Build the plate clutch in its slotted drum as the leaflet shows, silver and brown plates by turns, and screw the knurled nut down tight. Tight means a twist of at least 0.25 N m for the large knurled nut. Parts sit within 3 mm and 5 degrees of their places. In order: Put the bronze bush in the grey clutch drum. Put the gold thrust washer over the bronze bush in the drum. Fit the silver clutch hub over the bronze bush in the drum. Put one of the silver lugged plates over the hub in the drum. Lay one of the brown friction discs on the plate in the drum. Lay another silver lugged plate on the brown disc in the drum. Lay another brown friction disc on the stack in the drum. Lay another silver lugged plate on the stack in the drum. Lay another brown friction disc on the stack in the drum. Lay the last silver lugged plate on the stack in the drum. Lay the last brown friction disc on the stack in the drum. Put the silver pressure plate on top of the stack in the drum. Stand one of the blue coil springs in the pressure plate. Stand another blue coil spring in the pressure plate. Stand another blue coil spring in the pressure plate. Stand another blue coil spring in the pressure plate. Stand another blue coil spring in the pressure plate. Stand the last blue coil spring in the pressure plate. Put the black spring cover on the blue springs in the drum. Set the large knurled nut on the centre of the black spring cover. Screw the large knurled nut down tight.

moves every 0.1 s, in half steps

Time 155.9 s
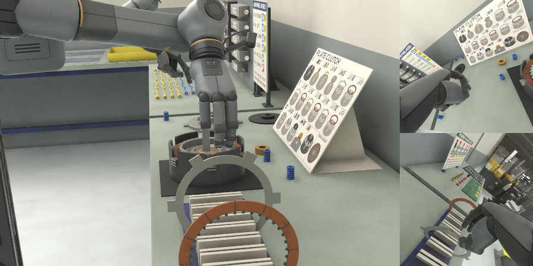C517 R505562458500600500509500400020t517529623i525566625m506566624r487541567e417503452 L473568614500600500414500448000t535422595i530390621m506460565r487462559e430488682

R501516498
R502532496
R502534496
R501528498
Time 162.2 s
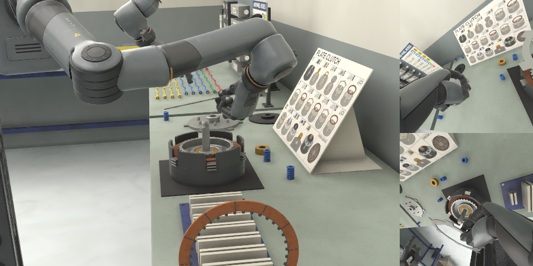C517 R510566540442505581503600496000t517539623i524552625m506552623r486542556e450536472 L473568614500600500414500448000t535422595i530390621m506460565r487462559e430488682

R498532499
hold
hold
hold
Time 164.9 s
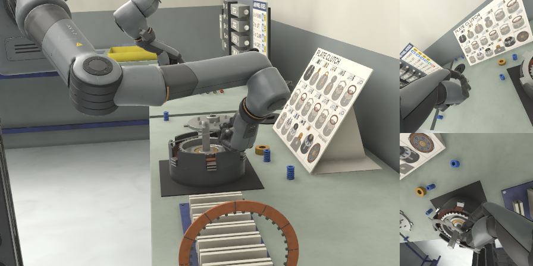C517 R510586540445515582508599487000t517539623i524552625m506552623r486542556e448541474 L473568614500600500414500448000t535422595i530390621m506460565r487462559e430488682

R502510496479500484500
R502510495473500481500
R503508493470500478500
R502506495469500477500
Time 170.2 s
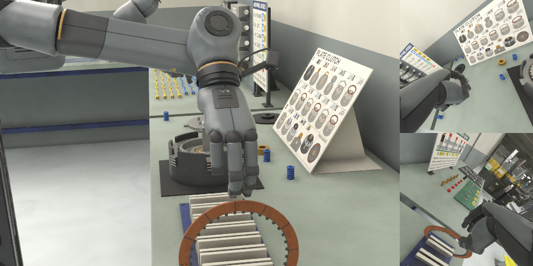C517 R508566413500600500509500400020t517529623i525566624m506566625r487540566e415508451 L473568614500600500414500448000t535422595i530390621m506460565r487462559e430488682

R501538498
R501528498
R498520499
hold
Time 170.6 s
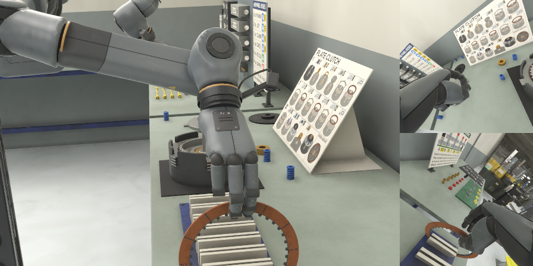C517 R508573412500600499509499400020t517529623i525566624m506566625r487540566e416510452 L473568614500600500414500448000t535422595i530390621m506460565r487462559e430488682

hold
hold
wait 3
Rt500504500i500496500m500495500
hold
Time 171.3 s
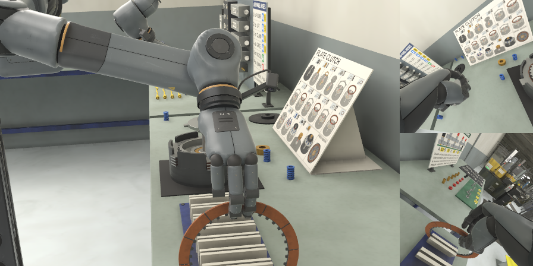C517 R508573412500600499509499400016t517531623i525564624m506563625r487540566e416510452 L473568614500600500414500448000t535422595i530390621m506460565r487462559e430488682

Ri500496500m500495500
Rt500503500i500496500m500495500
Rt500503500i500496500m500495500
Rt500503500i500496500m500494499
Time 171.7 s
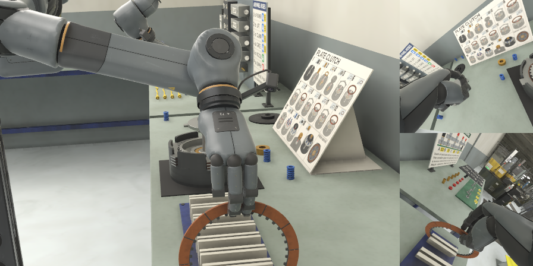C517 R508573412500600499509499400008t517534623i525559624m506557625r487540566e416510452 L473568614500600500414500448000t535422595i530390621m506460565r487462559e430488682

Rt500503500i500496500m500494499
Rt500503500i500496500m500495500
Rt500499500i500495500m500501500
Rt500501500i500499500m500499500
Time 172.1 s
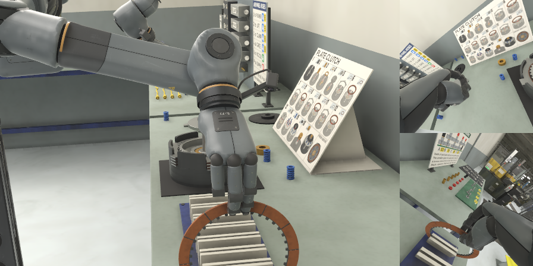C517 R508573412500600499509499400003t517535624i524554625m506554625r487540566e416510452 L473568614500600500414500448000t535422595i530390621m506460565r487462559e430488682

Rt502516495i500494497m500492496r500500499
Rt504531486i499487493m500485491r500500497
Rt506539478i499482490m500481487
Rt506537479m500481488r500500497
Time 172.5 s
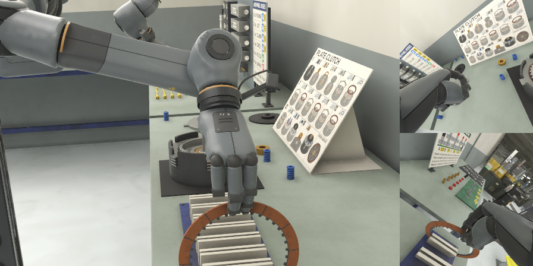C517 R508573412500600499509499400000t516539623i524553623m506553624r487540564e416510452 L473568614500600500414500448000t535422595i530390621m506460565r487462559e430488682

Ri499482491r500500497
Rm500480488r500500497
Rr500500497
hold
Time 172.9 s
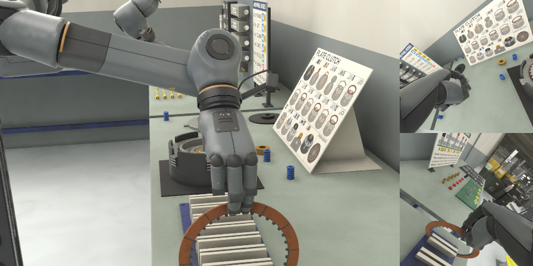C517 R508573412500600499509499400000t516539623i524553624m506553624r487540560e416510452 L473568614500600500414500448000t535422595i530390621m506460565r487462559e430488682

Rr500501497
R499488502
R499468502
R499442502r500501499
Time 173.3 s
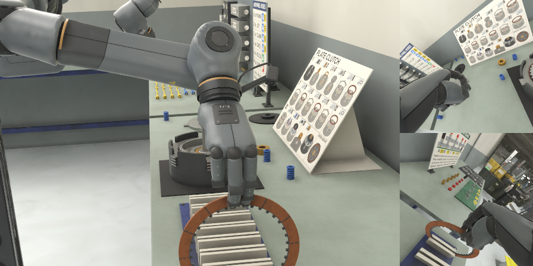C517 R508569412500600499509499400000t516539623i524553624m506553624r487541557e415510451 L473568614500600500414500448000t535422595i530390621m506460565r487462559e430488682

R498420504503500499500
R501420527511500500500e498488499
R503442563523498504500e504492500
R504466589531496505500e506500501
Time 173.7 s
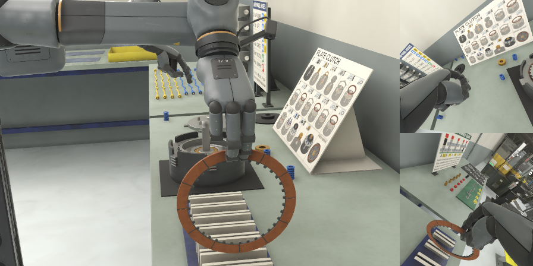C517 R508555419500600508510508401000t516539623i524553624m506552624r487542557e414508451 L473568614500600500414500448000t535422595i530390621m506460565r487462559e430488682

R503480600533496504500e506504501
R503486600535496505500
R500492597537496506500
R501492595539494507500
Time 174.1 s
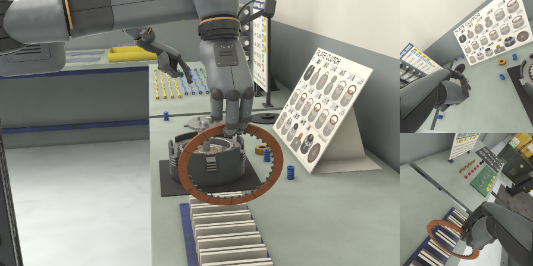C517 R509552444496593536512536407000t516539623i524553624m506552624r487542557e416510452 L473568614500600500414500448000t535422595i530390621m506460565r487462559e430488682

R502494593539494507500
R501496590537494506500e514504502
R502496589537492506500
R500496588536490508500
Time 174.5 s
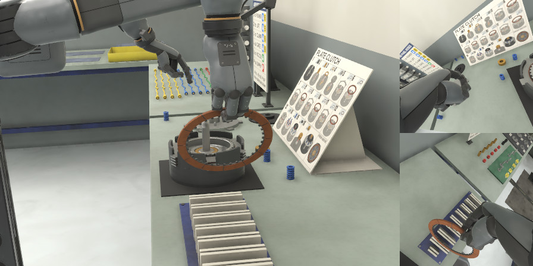C517 R509551461490582556515557419000t516539623i524553624m506552624r487542557e419512452 L473568614500600500414500448000t535422595i530390621m506460565r487462559e430488682

R500498588536490508500
R502500589537488510500
R501500590537488510500
R501502590535488509500
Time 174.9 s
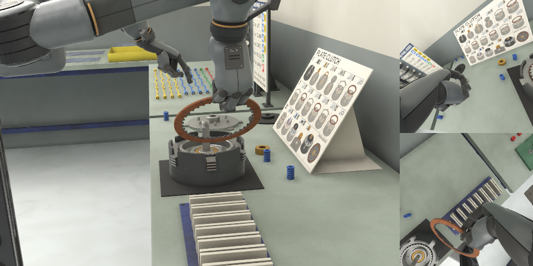C517 R509550483479562576517579440000t517539623i524553624m506552624r487542557e423514453 L473568614500600500414500448000t535422595i530390621m506460565r487462559e430488682

R501504590534486511500
R500504592533484510500
R501506595532484512500
R504508598534484513500
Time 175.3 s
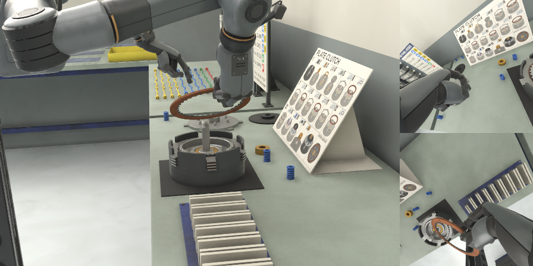C517 R509551504465541584515591462000t517538623i524553624m506552624r487542557e431517456 L473568614500600500414500448000t535422595i530390621m506460565r487462559e430488682

R505510601531482514500
R503514605529482513500
R504516607528482515500
R504522607528484515500
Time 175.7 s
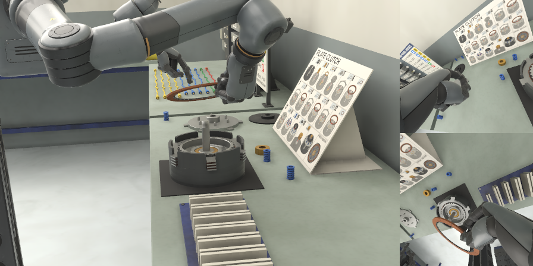C517 R509553526450519584509598484000t517538623i524553624m506552624r487542557e442525462 L473568614500600500414500448000t535422595i530390621m506460565r487462559e430488682

R504532603524484515500
R503544580518488513500
R503556543510494507500
R498562514505498502500
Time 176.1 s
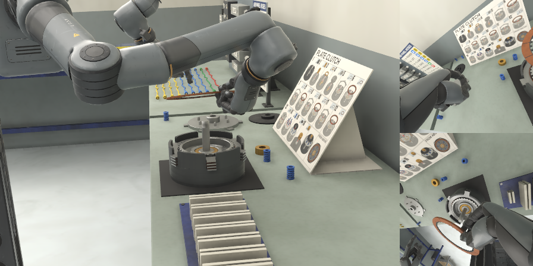C517 R510561540442506581503600495000t517538623i524553624m506552624r487542557e450535471 L474568614500600500414500448000t535422595i530390621m506460565r487462559e430488682

R497558501
R498540499
R499518502
R499504502
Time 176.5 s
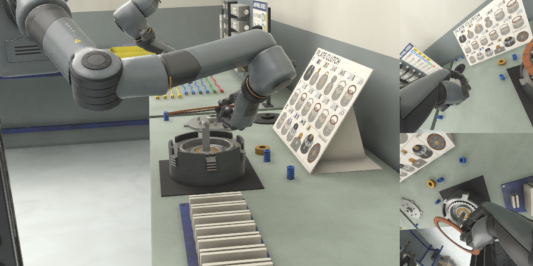C517 R510570540442505581503600496000t517538623i524553624m506551624r487542557e450538473 L473568614500600500414500448000t535422595i530390621m506460565r487462559e430488682

hold
hold
hold
hold
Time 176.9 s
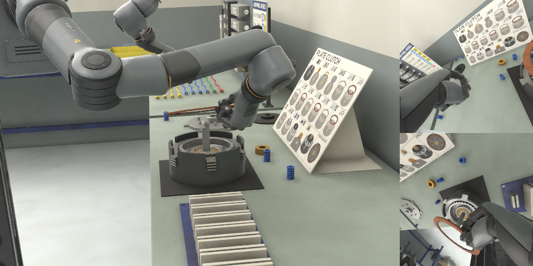C517 R510570540442505581503600496000t517538623i524553624m506551624r487542557e449538473 L473568614500600500414500448000t535422595i530390621m506460565r487462559e430488682

hold
R497518501501504494500
R494538499501508487500
R492544499502510486500
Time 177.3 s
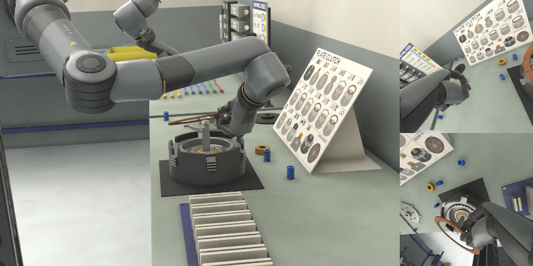C517 R509576540446509583509599495000t517538623i524553624m506551624r487542557e447539472 L473568614500600500414500448000t535422595i530390621m506460565r487462559e430488682

R495542498502510486500
R496534498500506489500
R497524501
R499518502
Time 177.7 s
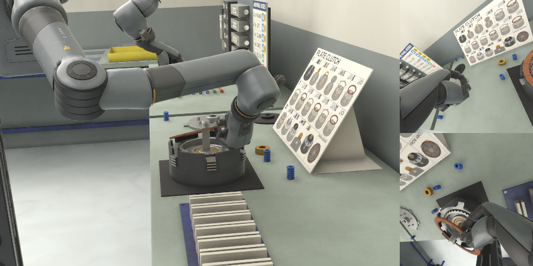C517 R509583540449512585515599495000t517538623i524553624m506551624r487542557e442542470 L473568614500600500414500448000t535422595i530390621m506460565r487462559e430488682

R500516500496500498500
R501512498486500492500
R502510496477500487500
R502510495472500485500
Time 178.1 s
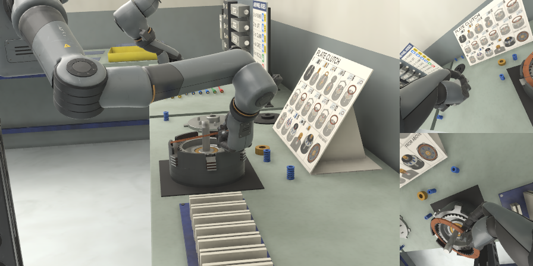C517 R509587539450526583522596483000t517538623i524553624m506551624r487542557e442541470 L473568614500600500414500448000t535422595i530390621m506460565r487462559e430488682

R503510493469500482500
R502510495467500481500
R502508496467500481500
R501504498468500479500
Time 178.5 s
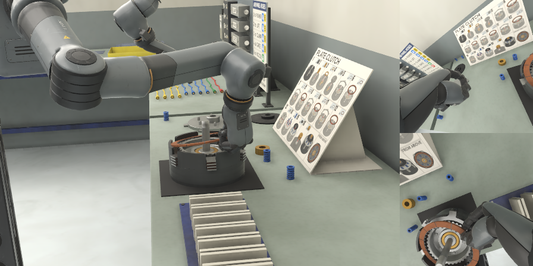C517 R510589538455549575534587463000t517540622i524554624m506552625r487542557e442536467 L473568614500600500414500448000t535422595i530390621m506460565r487462559e430488682

R501502498467502481500
R501502498467502481500
R500504500469500482500t506534481i498479490m500479486r500501500
R501504498474500484500
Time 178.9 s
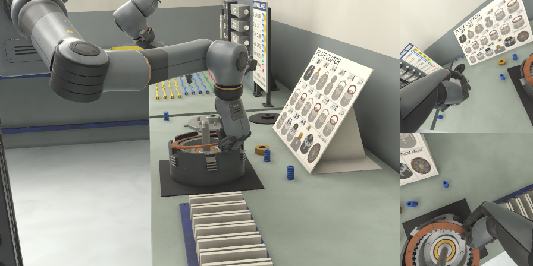C517 R510591538465573559546568443000t517541622i524556625m506554626r486543557e444533466 L473568614500600500414500448000t535422595i530390621m506460565r487462559e430488682

R501504498479500488500i498477489m500477485
R501502498486500492500
R502500496
Rt506532482i498476487m500476483
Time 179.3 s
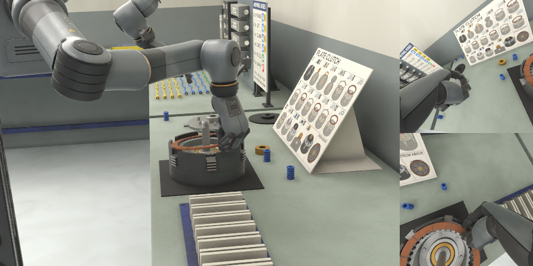C517 R510591538468579553549561438000t517541621i524557625m506555626r486543557e444533466 L473568614500600500414500448000t535422595i530390621m506460565r487462559e430488682

hold
Rt504525488i498481491m500481488
R503502493t501509497i499493498m500493497
R507502490t500499500i500501500m500501500
R508500486t500499500i500501500
R509500484t500500499i500502500m500502499
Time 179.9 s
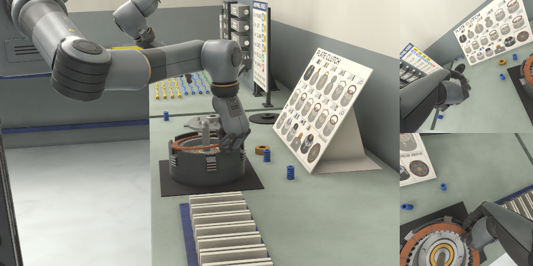C517 R510591537468579553549561438002t517538622i524558625m506555627r486543557e444533466 L473568614500600500414500448000t535422595i530390621m506460565r487462559e430488682

R515494472t500500499i500503500m500503499
R517488466t500496500i501506500m500507500r500499501
R519476467t500491501i501507499m500510499r500499505
R516466474i500504500m500507499r500498506
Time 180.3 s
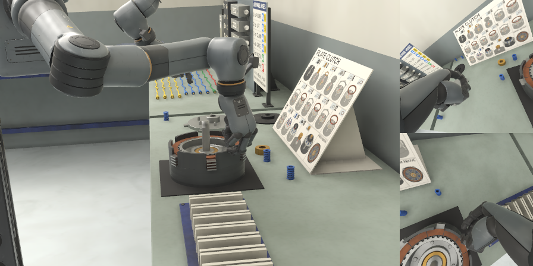C517 R514589530469579553549561438012t517534622i525564625m506562626r487542559e444530465 L473568614500600500414500448000t535422595i530390621m506460565r487462559e430488682

R508474486t500495501i500502500r500498506
Rr500499505
hold
Rr500500502
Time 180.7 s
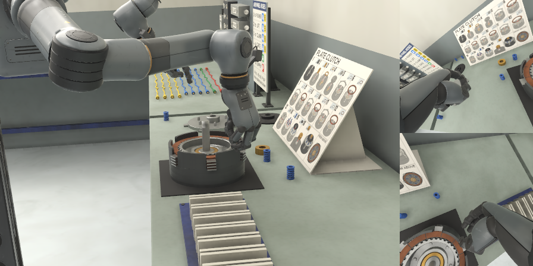C517 R515585529469579553549561438020t516529623i525566625m506565625r487540566e444528464 L473568614500600500414500448000t535422595i530390621m506460565r487462559e430488682

hold
hold
Lt500502502
Lt499516516i500501501m500500502r500500501
Lt494543529i500503502m500499505r500499503
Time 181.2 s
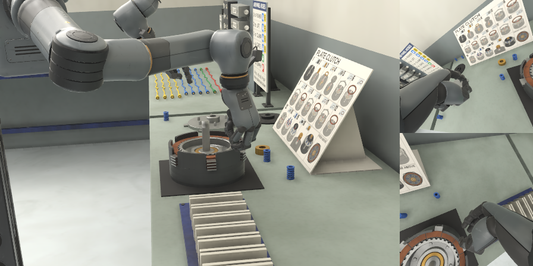C517 R515585529469579553549561438020t516529623i525566625m506565625r487540566e444528464 L473568614500600500414500448000t535432605i529390621m506460566r487462560e430488682

Lt488568526i499504502m500498507r500499505
Lt485571511i500504502r500499505
Lt487550498m500498505r500498504
Lt492525495m500498504r500498503
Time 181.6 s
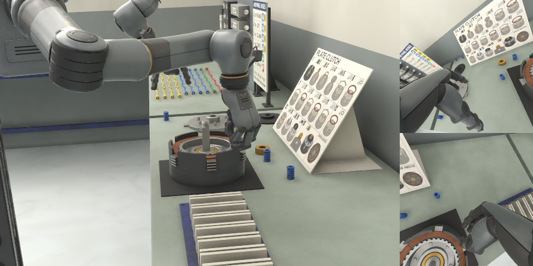C517 R515585529469579553549561438020t516529623i525566625m506566625r487540566e444528464 L473568614500600500414500448065t519508623i529395623m506457573r487460566e430488682

hold
Lr500500501
hold
Rt500499501
Rt500493502i501508502m500495497
Rt500480502i502521502m500482482
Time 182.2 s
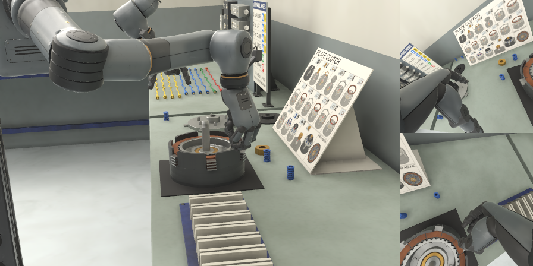C517 R515585529469579553549561438025t516524625i526571626m506562622r487540566e444528464 L473568614500600500414500448071t517513622i529395624m506456575r487460567e430488682

Rt500468500i503532500m500480466
Rt501467497i503530497m500488462
Rt501478496m500497475
Rm500499488
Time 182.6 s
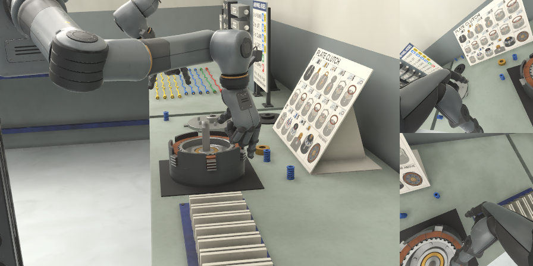C517 R515585529469579553549561438068t517489623i529603624m506545581r487540566e444528464 L473568614500600500414500448071t517513622i529395624m506456575r487460567e430488682

Rm500498494
Rm500499495
Rm500500497
hold
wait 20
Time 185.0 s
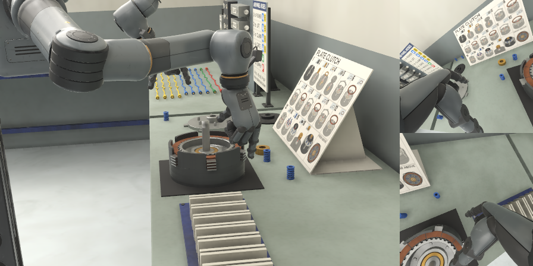C517 R515585529469579553549561438070t517487622i529604624m506544575r487540566e444528464 L473568614500600500414500448071t517513622i529395624m506456575r487460567e430488682

R498484523t500508502i500498501 L509500524t500491502i499506501
R496468549t499514502i499493501 L519504550t500486502i499512501
R493466578503494493500t500517501i499489500 L529520572499500497500t500483501i499515501
R491474599507488485500t500512500i499489500 L532536585496498494500t500487500i499513500
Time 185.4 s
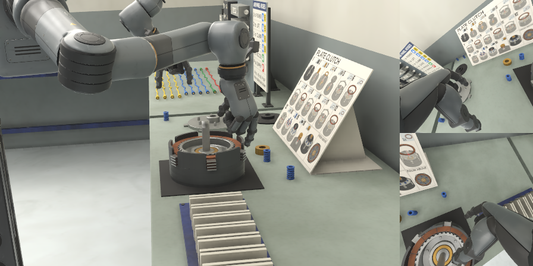C517 R515581536469579553549561438056t517498624i528598626m506544575r487540566e448530467 L476569621500600500414500448055t517502624i528405625m506456575r487460567e424488687

R489484607508484482500t500510500i499490500 L532544589490498489500t500489500i499512500
R491488608510480478500i499489500 L532546589484498482500t500487500i499513500m500500499r500500499
R489494607509478475500t500508500i500497500m500500499 L532548589482496477500t500496500i500501500m500500499r500500499
R487500606510478474500t501520498i499486499m500500497r500500498e524528539 L532548589478494477500t500494500i500505500
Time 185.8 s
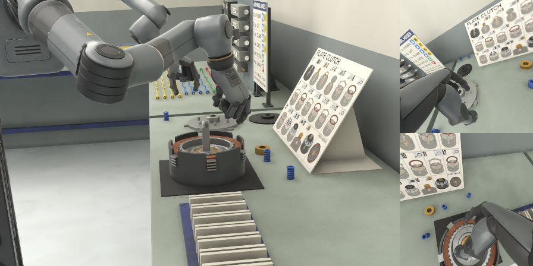C517 R513578562474581553568554451036t517511624i527583625m506544575r487540566e454537475 L485580642513599490416505446031t517486624i526421625m506456574r487460566e409492696

R486506608512478474500t500500499i500498500m500501500r500500501e522530543 L533546592474492480500t500503500i500498500m500500501r500500501
R489512607512476474500t501509499i499485498m500500499r500500499e521534547 L535542593471492481500m500500501
R490516605509474475500t499491501i500504500m500500501r500500501e520536553 L537542593470490484500
R491520603509474475500m500500501e518534557 L538542592467488490500
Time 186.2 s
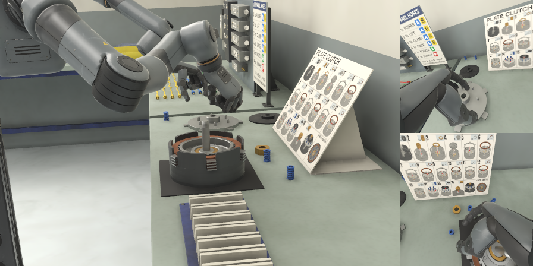C517 R510580585479581554585543469022t517520623i526573624m506544574r487540566e459543486 L493589662526592471420505440034t517488624i527419625m506456575r487460567e399496701

R493524604508474477500e518530558 L538548587467486491500
R494526605507472479500e518526563 L535556577469486495500
R497526604507470479500e517522565 L527556556476488496500
R498528602508470482500e516518566 L518548532484492497500
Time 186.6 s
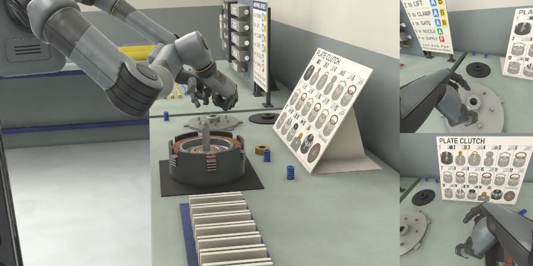C517 R509585609481582554595529490033t516512624i527581625m506544575r487540567e463549500 L501601677533583455426494433034t517488624i527419625m506456575r487460567e402502700

R500528603507470484500e516514571 L508528512492494499500
R500526603507470485500e516508575 L503508503
R501526604506472487500e517504578
R502528602507472490500e516498582
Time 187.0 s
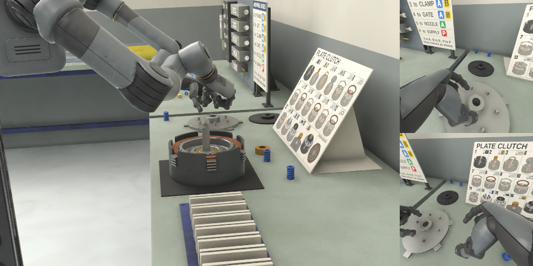C517 R509591632477582553597518514034t516512624i527581625m506544575r487540567e467550516 L502604679535581453427492432034t517488624i527419625m506456575r487460567e404505699

R504528603506472492500
R507528602506472492500
R507532602506474492500
R507534597507478494500
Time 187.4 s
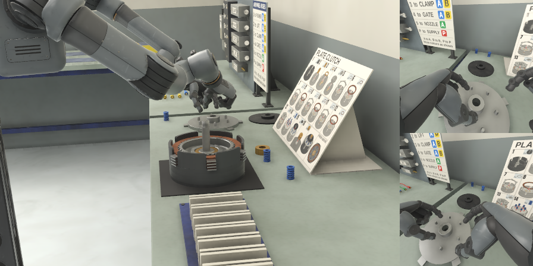C517 R509597655471581550593512535034t516512624i527581625m506544575r487540567e469548537 L502604679535581453427492432034t517488624i527419625m506456575r487460567e403505699

R505536577506482496500
R506534551503488497500
R505522522
R505508504501500498500
